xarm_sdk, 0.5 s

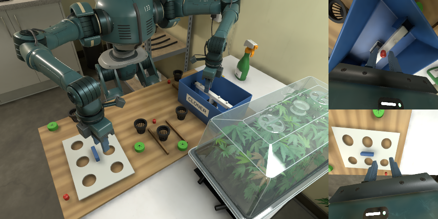R 569 -355 163, 0 0 -100, 96 28 0, 34. L 476 172 114, -1 0 -100, -52 86 1, 30. Base. Camera 1003 -400 681, -61 39 -68, 53 85 1
right.set_servo_cartesian([569.5, -355.2, 163.0, -180.0, 0.1, 106.5])
right.set_gripper_position(260)
left.set_servo_cartesian([475.6, 172.4, 114.3, 179.6, -0.5, -148.9])
left.set_gripper_position(230)
base.move(0.0, 0.0, 0.0)

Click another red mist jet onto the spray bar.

right.set_servo_cartesian([569.3, -355.5, 163.2, -180.0, 0.1, 106.5])
left.set_servo_cartesian([467.3, 170.3, 144.7, 179.7, -0.9, -150.9])
base.move(0.0, -0.1, 0.0)
